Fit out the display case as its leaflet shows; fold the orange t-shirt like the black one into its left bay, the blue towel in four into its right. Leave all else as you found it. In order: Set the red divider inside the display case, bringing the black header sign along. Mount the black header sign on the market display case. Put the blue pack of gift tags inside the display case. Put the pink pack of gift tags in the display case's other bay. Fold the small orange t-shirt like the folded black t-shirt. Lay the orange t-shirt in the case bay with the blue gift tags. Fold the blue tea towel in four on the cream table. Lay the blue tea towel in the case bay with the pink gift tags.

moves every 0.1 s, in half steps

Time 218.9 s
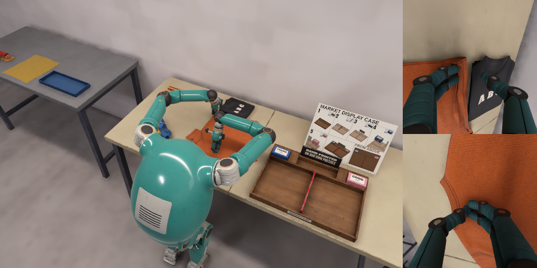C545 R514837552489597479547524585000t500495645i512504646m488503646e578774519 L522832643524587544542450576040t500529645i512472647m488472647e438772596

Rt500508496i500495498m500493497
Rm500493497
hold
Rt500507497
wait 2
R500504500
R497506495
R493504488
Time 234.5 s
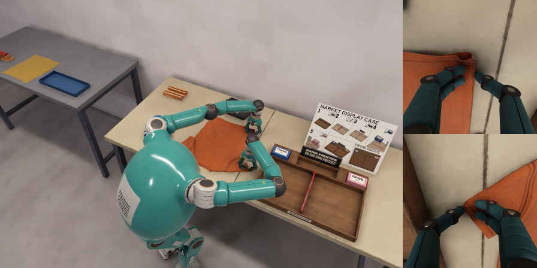C545 R559837517497600502412497548018t500482645i512518646m488517645e578779445 L575837591497600502588504452016t500517644i512484646m488484646e505773568

Rt500506498i500496499 L495502504t500493498i500505499m500505499
R496502502i500497500m500497500 L495502504t500493498i500505499
R496502502t500503500i500497500m500497500 Lt500495498i500504499m500504499
Rt500502500 L499500502t500496499i500503499
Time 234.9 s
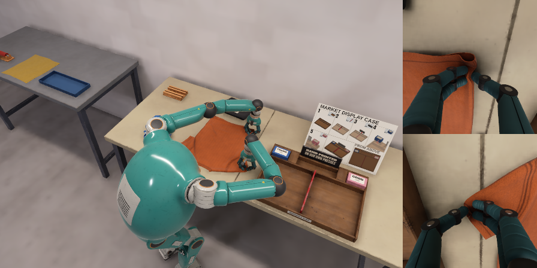C545 R558838518497600502413497548006t500489642i512512644m488512644e578779446 L573838592497600502588504452006t500511643i512488645m488488645e504772571

Rt500502500i500498500m500498500 Li500503500m500502500
Rt500503500i500498500m500498500 Lm500502500
Rm500498500 Lt500498500i500503500m500502500
Ri500498500m500498500 Lt500498500m500502500
Rt500502499i500498500m500498500 L500502500t500498500m500502500
Rt500502499i500498500m500498500 Lt500497500i500503500m500503500
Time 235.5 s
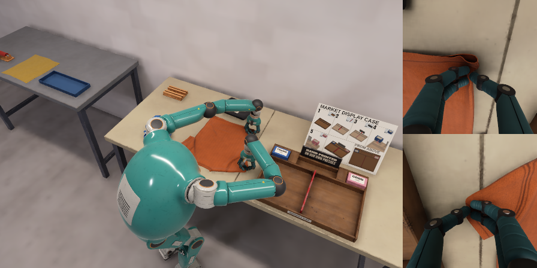C545 R557838518497600502413497548000t500493642i512509644m488508644e578779446 L573837592497600502588504452000t500508643i512492645m488491645e504772571

Ri500498500m500498500 Lt500497499i500503499
Rt500502500
Lt500497499i500504499m500503499
Ri500499500m500498500
Rt500502500i500498500
Lt500497499
R500498500t500503499m500498500 L500498500t500496499
R499492502i500498500m500497500 L499494502499500497500
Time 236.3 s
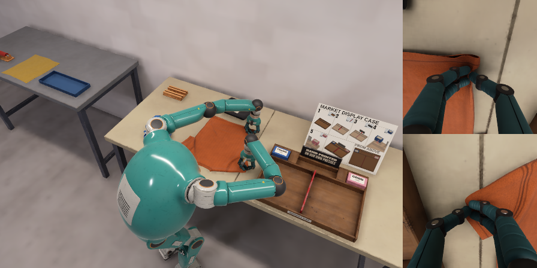C545 R557837518497600502413497548000t500495643i512506644m488506645e578779446 L573837592497600501588504452000t500506643i512493645m488493645e504772571

R499486502 L497490501i500504499
R496482502499498497500t500503499i500498500 L496488502m500503500
R497482501m500497498 L497490501498500499500m500503499
R499484502499500497500 L496490502497500498500t500496498m500504499
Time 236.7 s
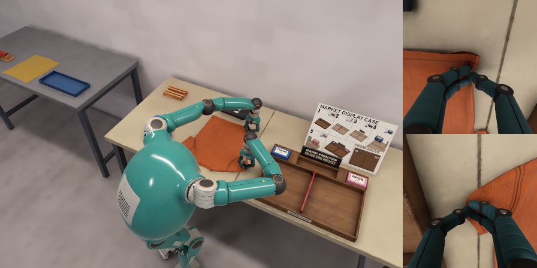C545 R557834518499600501412498548000t500496643i512505645m488505645e578777446 L573835592498600501588502452000t500506644i512493645m488493645e501770575

R499484502t500503499i500498499m500497499 L496490502498500496500i500505499
R496484502498500499500 L499490502
R497488501 L499492502t500495498
R499494502498500499500t500499503i500499502m500499502
